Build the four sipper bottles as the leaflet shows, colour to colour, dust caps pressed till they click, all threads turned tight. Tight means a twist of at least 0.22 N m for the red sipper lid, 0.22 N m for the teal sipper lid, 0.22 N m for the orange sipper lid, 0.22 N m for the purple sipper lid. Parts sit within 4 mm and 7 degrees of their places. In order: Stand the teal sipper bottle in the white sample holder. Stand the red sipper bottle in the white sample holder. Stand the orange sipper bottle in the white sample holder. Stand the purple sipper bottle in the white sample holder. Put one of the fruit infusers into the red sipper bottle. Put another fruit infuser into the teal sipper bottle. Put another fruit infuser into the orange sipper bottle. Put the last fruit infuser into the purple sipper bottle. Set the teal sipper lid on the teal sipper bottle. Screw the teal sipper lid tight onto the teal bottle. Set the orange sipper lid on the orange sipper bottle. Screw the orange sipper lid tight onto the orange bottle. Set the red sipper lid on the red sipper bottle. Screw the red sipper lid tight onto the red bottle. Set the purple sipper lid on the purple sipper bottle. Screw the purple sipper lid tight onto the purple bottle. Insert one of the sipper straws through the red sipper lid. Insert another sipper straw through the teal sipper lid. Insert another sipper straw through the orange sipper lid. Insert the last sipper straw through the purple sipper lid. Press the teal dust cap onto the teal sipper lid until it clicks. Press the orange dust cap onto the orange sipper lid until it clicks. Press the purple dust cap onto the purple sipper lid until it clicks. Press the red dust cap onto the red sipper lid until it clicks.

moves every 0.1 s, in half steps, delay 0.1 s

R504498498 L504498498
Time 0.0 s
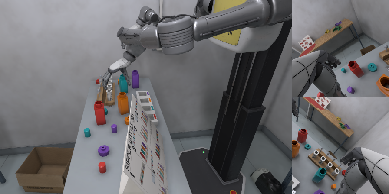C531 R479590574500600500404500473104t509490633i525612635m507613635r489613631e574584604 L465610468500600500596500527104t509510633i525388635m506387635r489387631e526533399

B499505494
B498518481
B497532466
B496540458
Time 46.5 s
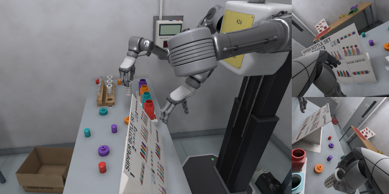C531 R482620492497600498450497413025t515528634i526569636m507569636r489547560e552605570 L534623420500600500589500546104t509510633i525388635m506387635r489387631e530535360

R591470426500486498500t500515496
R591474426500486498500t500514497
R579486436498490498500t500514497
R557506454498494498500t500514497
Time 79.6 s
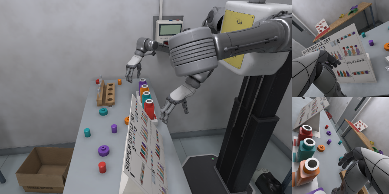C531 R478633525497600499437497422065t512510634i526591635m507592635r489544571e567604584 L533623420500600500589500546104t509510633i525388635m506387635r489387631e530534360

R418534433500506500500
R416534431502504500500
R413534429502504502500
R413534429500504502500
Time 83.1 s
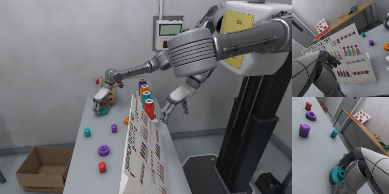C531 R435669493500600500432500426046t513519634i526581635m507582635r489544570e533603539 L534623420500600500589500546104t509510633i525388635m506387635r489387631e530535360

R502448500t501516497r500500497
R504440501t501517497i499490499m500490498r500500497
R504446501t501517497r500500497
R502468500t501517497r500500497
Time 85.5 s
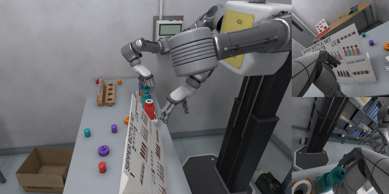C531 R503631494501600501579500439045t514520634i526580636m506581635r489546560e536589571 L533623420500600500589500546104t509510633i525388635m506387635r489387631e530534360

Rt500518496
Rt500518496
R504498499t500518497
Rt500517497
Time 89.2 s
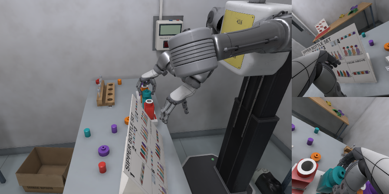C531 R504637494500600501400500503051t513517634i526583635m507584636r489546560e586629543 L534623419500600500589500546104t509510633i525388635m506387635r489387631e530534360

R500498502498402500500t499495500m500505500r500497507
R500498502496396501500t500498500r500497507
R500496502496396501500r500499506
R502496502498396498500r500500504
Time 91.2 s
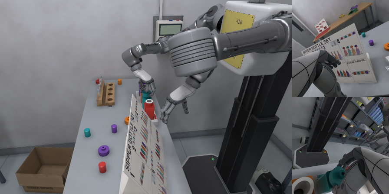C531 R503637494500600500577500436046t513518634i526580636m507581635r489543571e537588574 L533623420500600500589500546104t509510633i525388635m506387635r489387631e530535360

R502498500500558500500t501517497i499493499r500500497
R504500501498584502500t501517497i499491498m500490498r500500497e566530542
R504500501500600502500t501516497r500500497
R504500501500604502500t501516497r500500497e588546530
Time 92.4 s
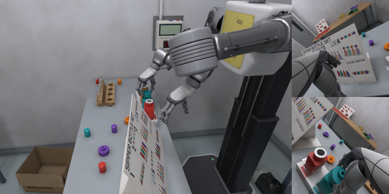C531 R503637494501600498404500470044t513519634i526580635m507581635r489546561e583625558 L534623420500600500589500546104t509510633i525388635m506387635r489387631e530534360

R504500497504594501500t500508499i499496499m500495499r500501500
R504500497504574499500t500501500i500500501m500499500r500499501
R504498499504546499500t500499500i500501500m500501500
Ri500501500
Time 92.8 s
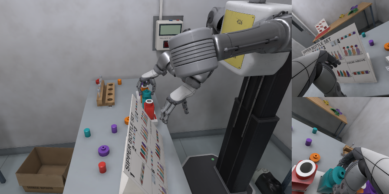C531 R503637494500600499403500525047t513518634i526581636m507582636r489546561e586631537 L533623419500600500589500546104t509510633i525388635m506387635r489387631e530534360

R502498502502490500500t500499500m500501500
R502500502502468500500i500501500m500501500
R502500502500444500500t499495500i500505500m500505500
R502500502500418500500t499494500i500508500m500507500r500498505e484470608
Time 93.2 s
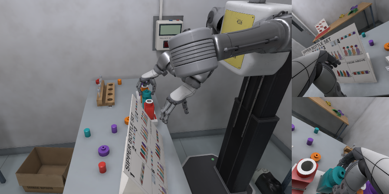C531 R503637494500600500400500503051t513516634i526583636m507584636r489545561e586629545 L534623419500600500589500546104t509510633i525388635m506387635r489387631e530534360

R502498502500402500500t499495500r500498507
R500496502498396500500t500499500r500498507
R502496502496394499500r500500505
R502496500496394499500r500500503
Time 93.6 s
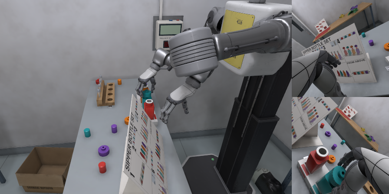C531 R504637494500600502426501433061t512512634i526590636m507590636r489543569e576616572 L534623420500600500589500546104t509510633i525388635m506387635r489387631e530534360

R502496500498396498500
R502496500498396498500i499500500r500500501e410408556
R500496502495396497500
R500494500495396497500e406432497
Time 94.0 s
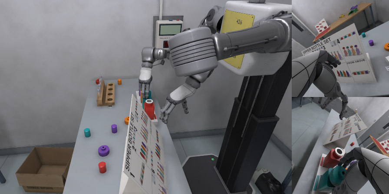C531 R504638494499600501496501400061t512513634i525590636m507590636r489543571e558597585 L533623420500600500589500546104t509510633i525388635m506387635r489387631e530534360

R500494498498398498500
R502494498500396498500
R502494498500406498500t501503500i500497500m499496500
R502494498499428496500t501504500i500495500m499495500
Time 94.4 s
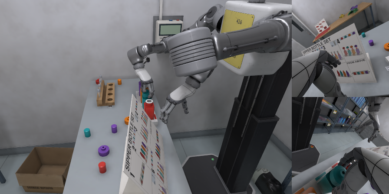C531 R503637494499600500565501424060t512513634i525589636m507589636r489543571e540587578 L533623420500600500589500546104t509510633i525388635m506387635r489387631e530535360

R502496498500454498500t501504500m500495500
R504496497500480500500t501504500i500495500m500495500
Rt501504500i500495500m500494500
Rt501504500i500495500m500494500
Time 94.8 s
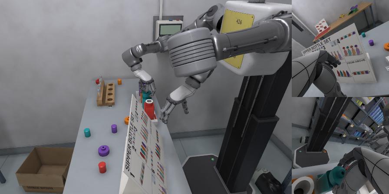C531 R504637494499600500579500439049t513518634i525583636m507582636r489543571e536586574 L534623420500600500589500546104t509510633i525388635m506387635r489387631e530535360

Rt500499500i500494500m500499500
R502500500502512500500t500501500i500499500m500499500
R502500500502532500500t501508499i500498499m500496499r500500499
R502498500500558500500t501515498i500496499m500493498r500500497
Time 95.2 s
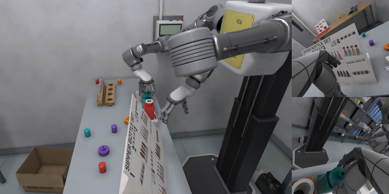C531 R504637494500600501572500430047t513517634i525580636m507581636r489543571e537586576 L533623420500600500589500546104t509510633i525388635m506387635r489387631e530534360

R502500502498584500500t501518497i499493499m500491497e564530542
R502500502498598502500t501516497i499493499r500500497
R502498502500604502500t501517497i499492499m500490497r500500497
R502500500500604502500t501516497r500500497e590556516
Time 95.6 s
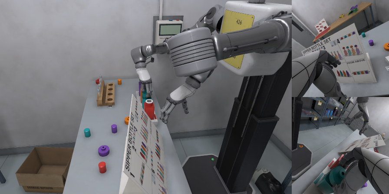C531 R503637494501600501510501400045t513519634i526580635m507581635r489543567e553593585 L534623420500600500589500546104t509510633i525388635m506387635r489387631e530535360

R502500498498604502500t501516497r500500497
R504500497498604502500t501517497r500501497e591586463
R504498497500604502500t501517497m499490498r500501497
R504498497503604504500t501517497r500501497
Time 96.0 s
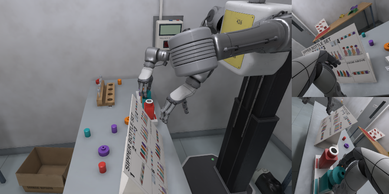C531 R503637494501600499437500422044t513519634i526579635m507580635r489544563e572610578 L534623420500600500589500546104t509510633i525388635m506387635r489387631e530534360

R502500498503606504500t501517497r500501498e562590384
R502500498502606502500t501517497
R504500497504606501500t501517497r500502499
R504498497504592501500t501509499i500496499m500495499r500501500
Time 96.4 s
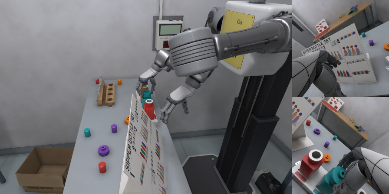C531 R503637494500600499400500490044t513519634i526579635m507580636r489545561e584627552 L534623420500600500589500546104t509510633i525388635m506387635r489387631e530534360

R504498497504572501500t500499500i500499500m500499500r500499500
R504498499504544499500i500501500m500501500
hold
R502498502502492500500t500501500i500502500m500501500
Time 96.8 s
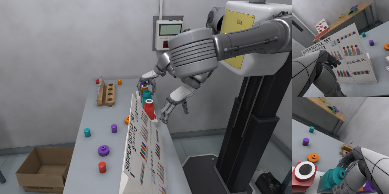C531 R503637494500600500403500526048t513517634i526581636m507582636r489545561e585630539 L533623419500600500589500546104t509510633i525388635m506387635r489387631e530534360

R502500502500470500500t500499500m500501500
R502500502500444500500t499496500i500505500m500505500r500500501e492480576
R502500500500416500500t499493500i500508500m500508500r500499505
R502498502500400500500t499495500m500506499r500499506
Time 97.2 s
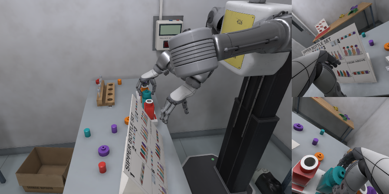C531 R503638494500600501401500485056t513514634i526586636m507587636r489544563e583626554 L534623419500600500589500546104t509510633i525388635m506387635r489387631e530534360

R502496502498396500500t500498500i500504500r500499506
R502496502496396499500t500501500r500500505
R502496502496396499500r500500504
R502496500496396499500
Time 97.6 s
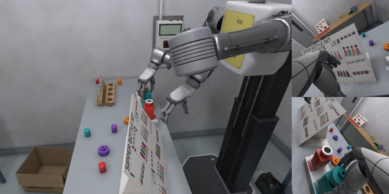C531 R504638494500600502441501419061t512512634i526589636m507589635r489543570e571609579 L534623420500600500589500546104t509510633i525388635m506387635r489387631e530534360

R500496500498396498500e408404554
R500496500498398498500
R502494500497398496500e406432495
R500494500497396496500
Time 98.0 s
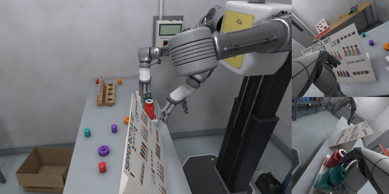C531 R504638494499600502515502401061t512513634i526589636m507589635r489543571e552591585 L533623420500600500589500546104t509510633i525388635m506387635r489387631e530535360

R502494498497394496500
R501494496500408498500t501503500i500497500m500497500
R502494498500428498500t501505500i500495500m500495500
R504496497500454498500
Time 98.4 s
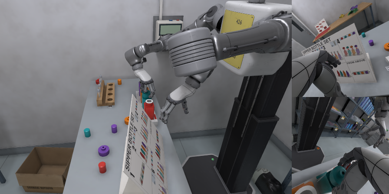C531 R503637494499600500573500432056t513515634i526587636m507587635r489543571e537585577 L533623420500600500589500546104t509510633i525388635m506387635r489387631e530535360

R502496500500480498500t501504500i500495500m500495500
R502498500t501504500i500495500m500495500
Ri500494500m500495500
Rt500499500i500494500m500499500
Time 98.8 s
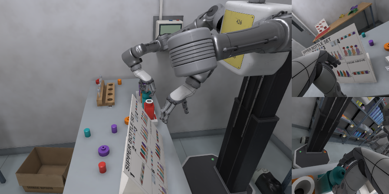C531 R503637494500600499579500439047t513518634i526581636m507582635r489543571e535584575 L534623420500600500589500546104t509510633i525388635m506387635r489387631e530535360

R502498498502512500500t500502500i499499500m500499500
R502498500502532500500t501509499i499497499m500497499r500500499
R504500501500558502500t501517497i499495498m500494498r500500497
R504500501500584502500t501517497i499493499m500493498
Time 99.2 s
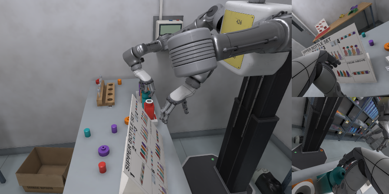C531 R503637494500600501562501422045t513519634i526580635m507581635r489543570e539585579 L533623420500600500589500546104t509510633i525388635m506387635r489387631e530535360

R504500501498600500500t501517497i499492499m500491498r500500497e579534546
R502498500498604502500t501516497r500500497
R502498500500604502500t501516497r500500497e588556518
R502500498500604502500t501516497r500500497
